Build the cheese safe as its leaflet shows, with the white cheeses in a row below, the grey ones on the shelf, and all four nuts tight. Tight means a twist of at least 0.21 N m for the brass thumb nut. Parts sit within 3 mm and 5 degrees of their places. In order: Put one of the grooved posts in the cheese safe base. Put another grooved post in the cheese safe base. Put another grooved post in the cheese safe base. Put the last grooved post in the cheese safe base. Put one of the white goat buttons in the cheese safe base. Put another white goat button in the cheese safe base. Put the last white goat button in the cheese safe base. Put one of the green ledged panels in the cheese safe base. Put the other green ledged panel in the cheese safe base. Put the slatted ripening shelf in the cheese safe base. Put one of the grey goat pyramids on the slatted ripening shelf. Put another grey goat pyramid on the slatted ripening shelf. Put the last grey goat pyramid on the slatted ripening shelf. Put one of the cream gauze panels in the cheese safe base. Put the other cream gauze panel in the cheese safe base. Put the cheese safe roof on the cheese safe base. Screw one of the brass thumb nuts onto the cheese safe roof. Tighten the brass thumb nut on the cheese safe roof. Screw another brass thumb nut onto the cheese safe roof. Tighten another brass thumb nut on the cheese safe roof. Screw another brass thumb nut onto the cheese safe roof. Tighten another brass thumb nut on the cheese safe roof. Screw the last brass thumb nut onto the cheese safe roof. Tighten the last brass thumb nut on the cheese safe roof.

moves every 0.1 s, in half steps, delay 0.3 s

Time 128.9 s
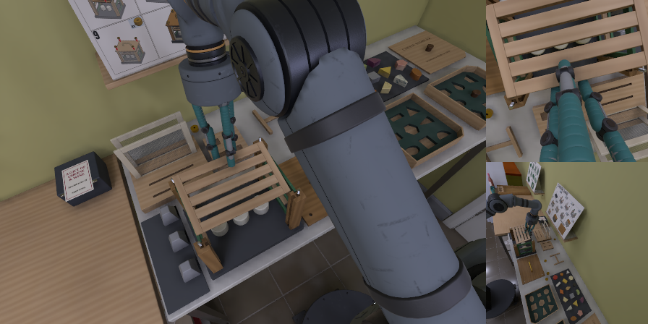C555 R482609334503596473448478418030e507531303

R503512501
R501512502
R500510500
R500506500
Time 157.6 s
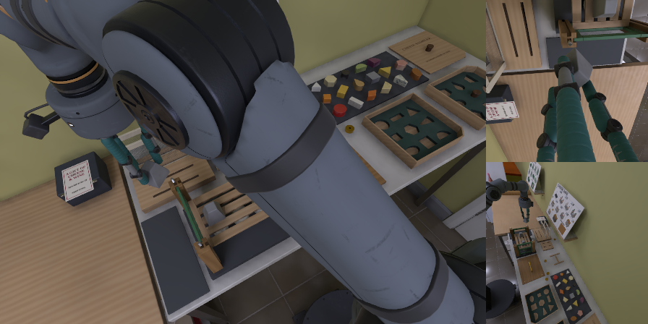C555 R446598322499600500591501460041e494521286

R579540501499540496500
R566562502499540498500
R550578501499538498500
R540580500501534497500
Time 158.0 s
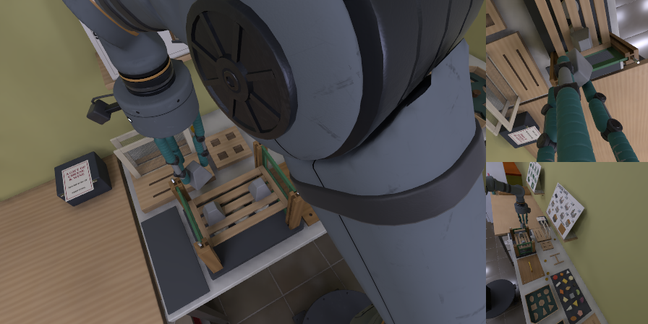C555 R468599321499600500575501434041e507513279

R529562500502526499500
R519540500500516500500
R510518501500508500500
R503506501
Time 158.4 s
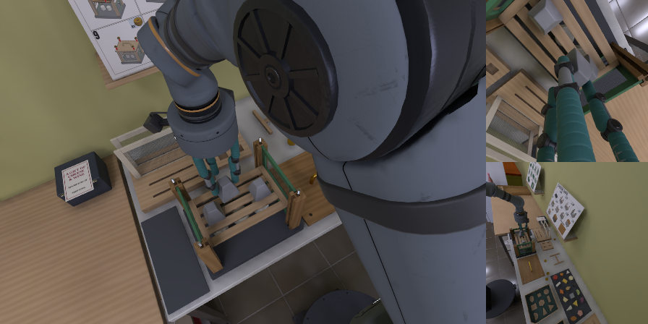C555 R479615322500600500554500416041e511514279

hold
hold
R503506501
R504514502
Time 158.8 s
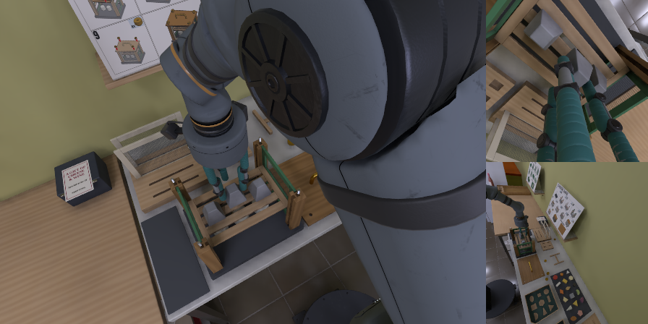C555 R482620322500600500547500412041e511516280

R504522502501500497500
R504526502
R501524502
R503520501e500514500
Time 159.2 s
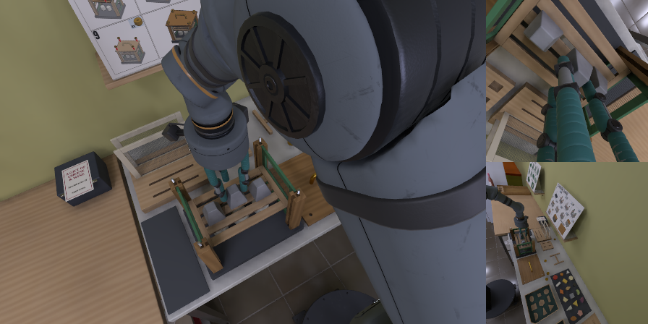C555 R482622322500600500547500412041e511516281

R500512500
R500506500
hold
R500502500
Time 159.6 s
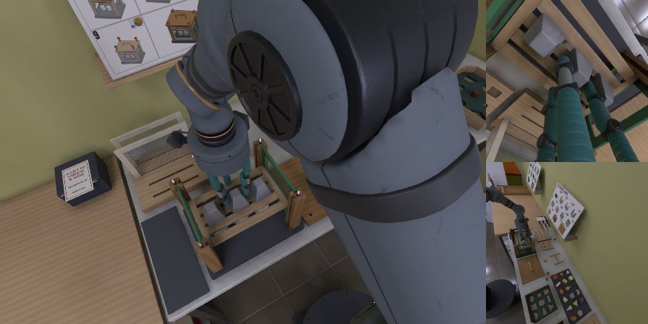C555 R483627322501600500547499412041e510519282

hold
hold
R500502500500500500514
R500502500500500500507
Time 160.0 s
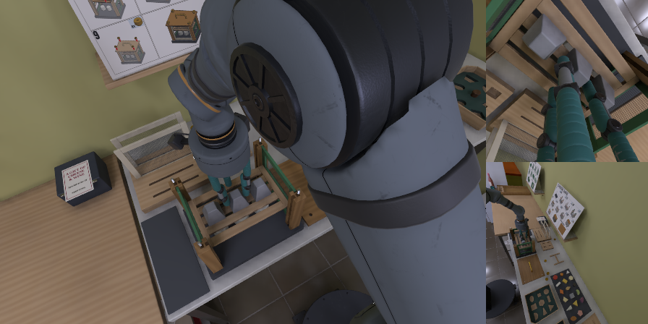C555 R483628322501600500547500412041e510520282

hold
hold
R500494500
R500488500
R495478503499496498500
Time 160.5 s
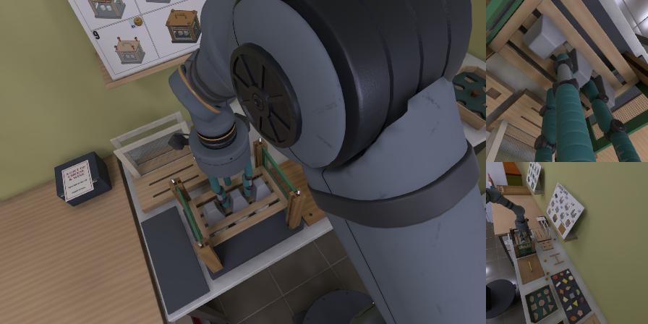C555 R483628322501600500547500412048e510520282

R487468509501486497500
R471466521502466496500
R454474535505444492500
R437484546508426490500
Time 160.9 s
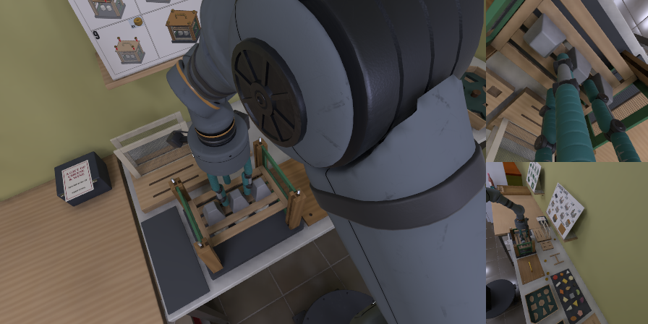C555 R483626322501600500548499412048e510519282

R428490551511416491500
R425492554512414492500
R425492554511412495500
R423492555513412498500
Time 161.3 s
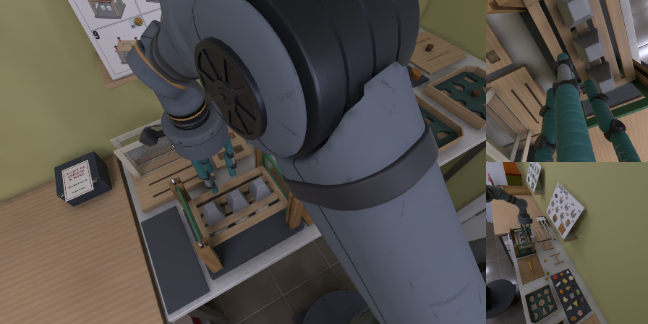C555 R473620329506600505577499437048e503520285

R423494557516412502500
R422496556515410505500
R422498556514410507500
R423498555513414508500e495520532
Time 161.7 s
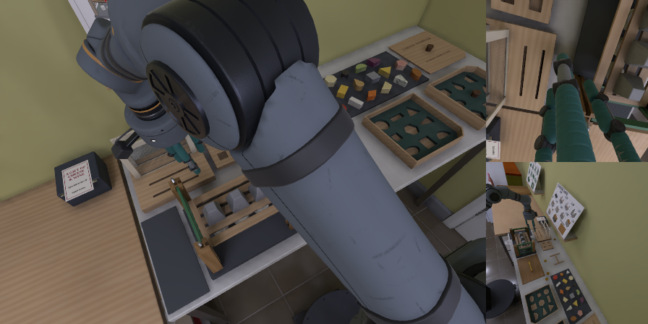C555 R457618341504598517600496497048e495525290

R427498552512418511500
R437500543509430511500
R457500533507450510500
R474498519504470507500
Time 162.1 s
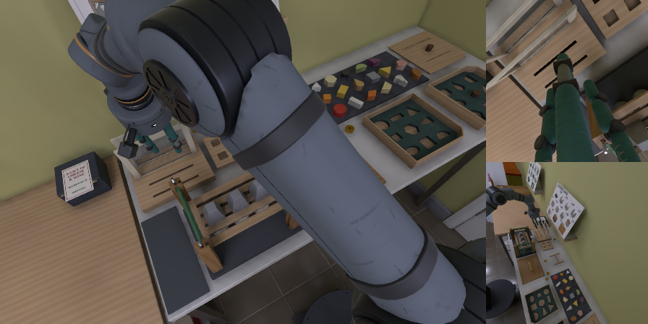C555 R441617352488596525581495559048e492529296

R488498508
hold
hold
hold
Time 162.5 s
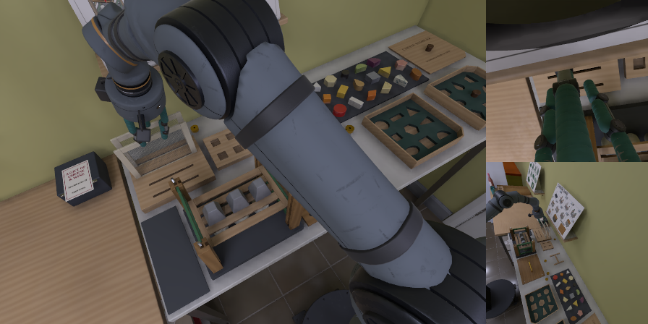C555 R431617360474594522552495585048e492532304

hold
R499508503498500501489
R496516505
R492526510
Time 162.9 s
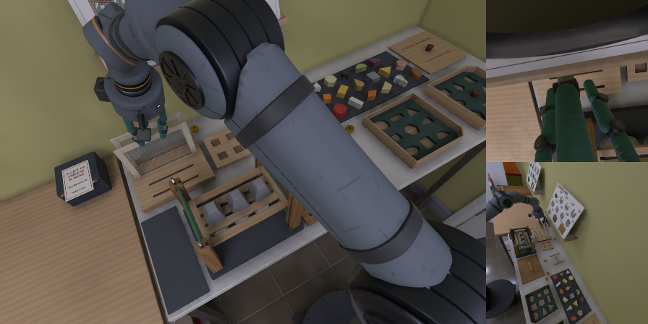C555 R430617360473594522551495586048e492532304

R488534510
R490532507
R494524499
R503514491
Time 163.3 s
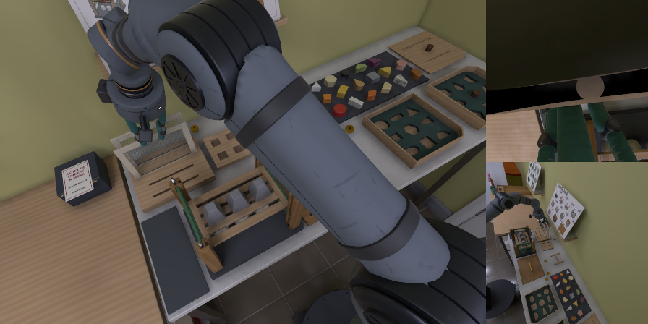C555 R430620361472594521552496586037e491534306

R508508483497500499500
R509502480496500498500
R511502481496500498500
R513502480493500497500
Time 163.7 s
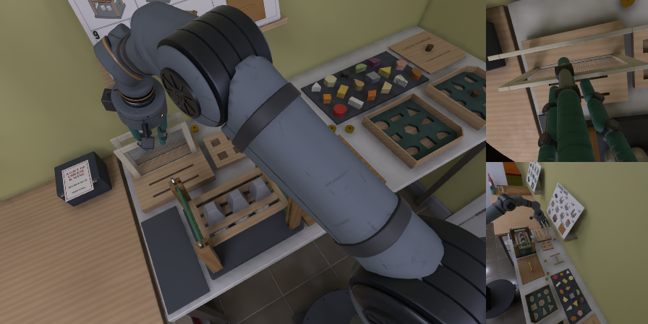C555 R429626361473594521551496586037e490537306

R514502477492500495500
R509502480
R506502487
R503502493497500499500
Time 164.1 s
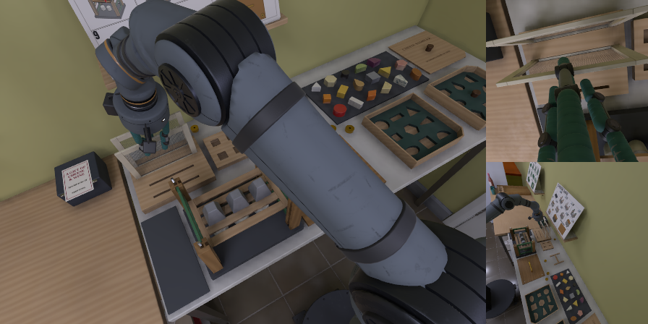C555 R431626357474595518552498586038e490535305

hold
hold
hold
R498500501
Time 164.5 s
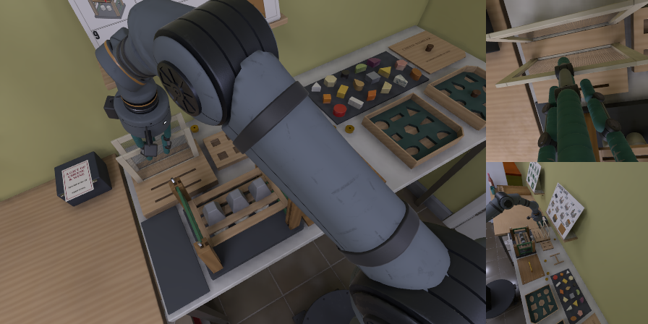C555 R432626354475595516551499586037e491534304

R498498504
R495496508502500499500
R495496510
R494496513
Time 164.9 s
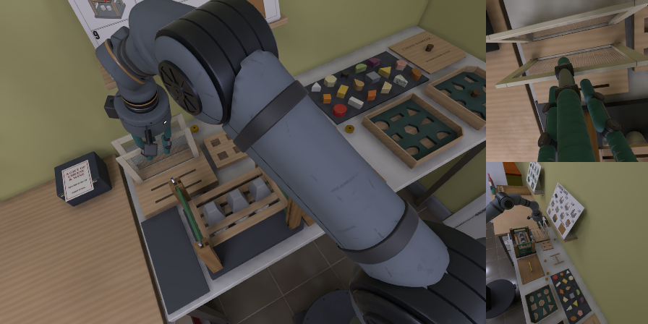C555 R432626354475596516551499586037e491535305

R494496513
R495496510
hold
R497498502
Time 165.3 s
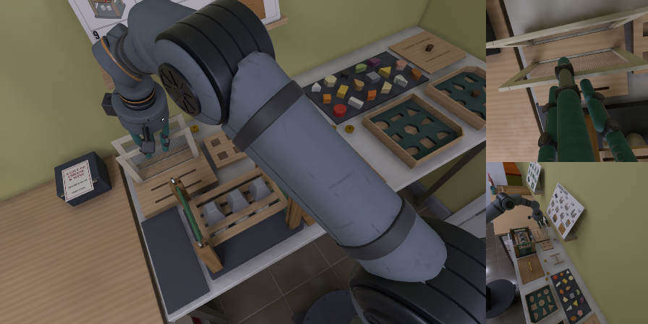C555 R431625356476596516551498586037e490536306

hold
hold
hold
R500502500500500500474
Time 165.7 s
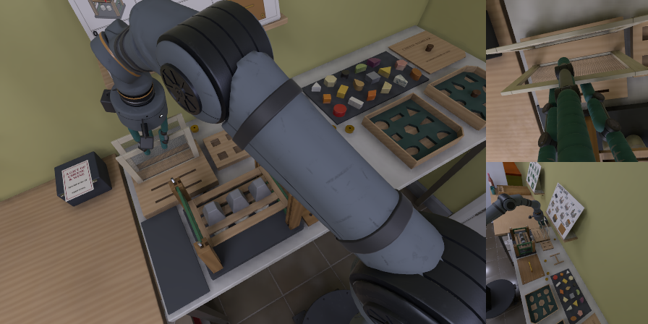C555 R430625357476596516551499586037e490537307

R500502500
hold
hold
hold
R500498500
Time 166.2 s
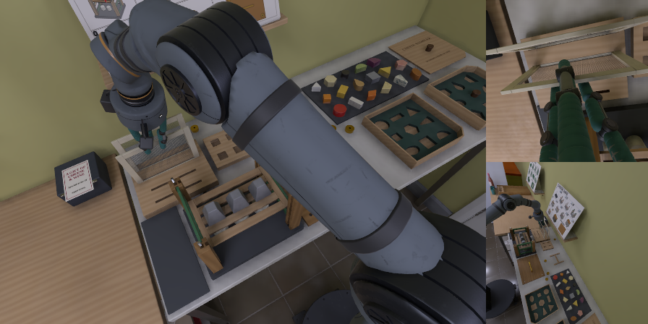C555 R430625357476596516551499586027e490537307

R501496502
R501494502
R502490499502498499495
R501486497502498499504
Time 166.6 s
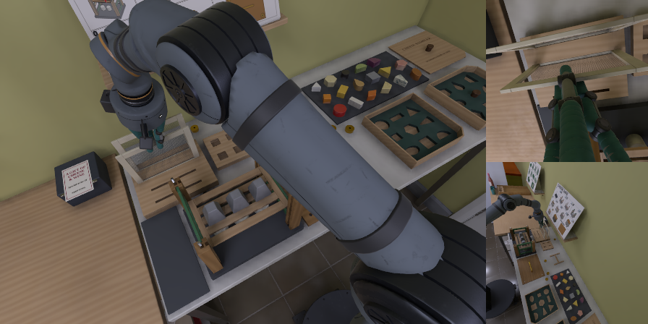C555 R430625357476596516552499586016e490537307

R502486492500500500500
R506488487497500499500
R510490482496500498500
R511488481495500496500
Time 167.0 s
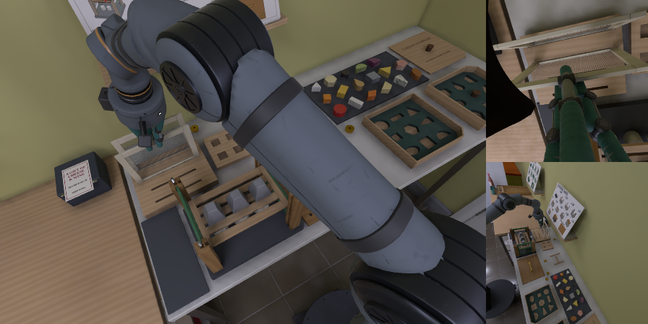C555 R431623357477596515551499586015e490536307

R511486483496500498507
R508486487496500498500
R505486492
R503490498
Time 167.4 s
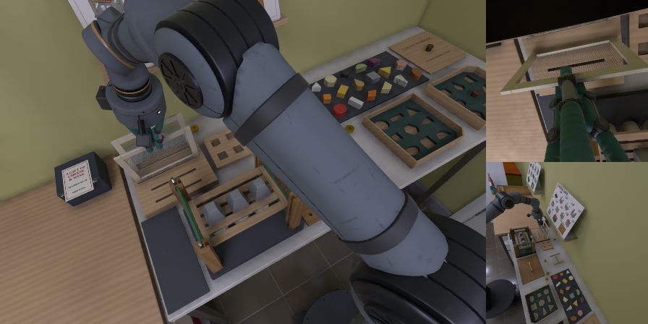C555 R433620353478597513551500586013e491533306

hold
R500498500
hold
hold
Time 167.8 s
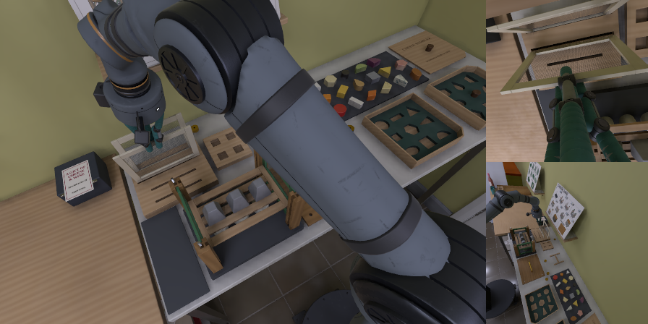C555 R434618352479597511551501586013e492531305

R509488496498500501490
R523474492497500499500
R542454487495500496500
R555438481492500495500
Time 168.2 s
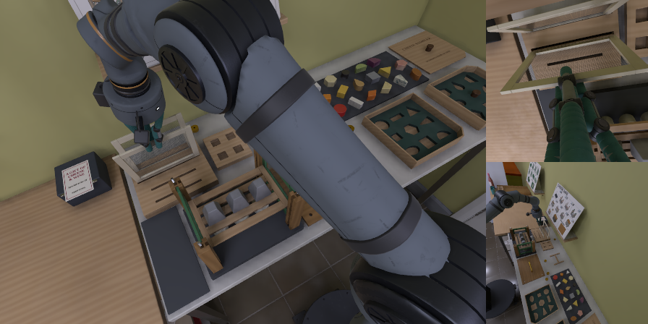C555 R434618351479597511551501586013e492531305

R562428481490500495500
R567424478490500495500
R568424480491500494500
R568424477491500494500
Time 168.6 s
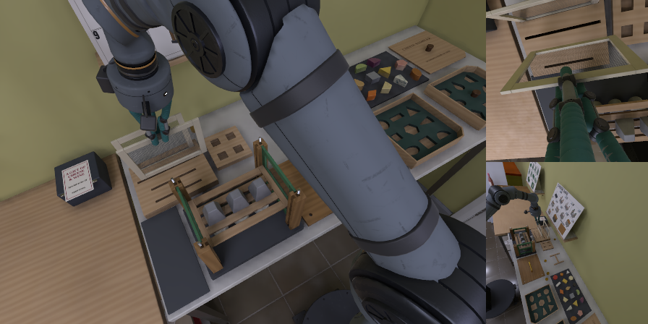C555 R443607348480598507551504586012e498523303

R568422477488500493500
R567424478488500493500
R563426480490500492500e533480493
R559432481491500494500e530484495
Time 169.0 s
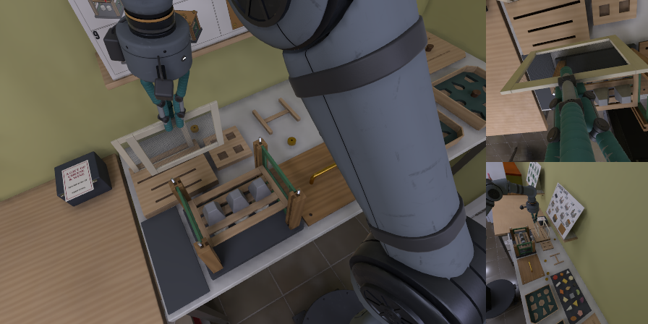C555 R457590344483599502552508585012e508513299

R544448483492500495500e523488499
R530466490
R515484497496500498500
hold
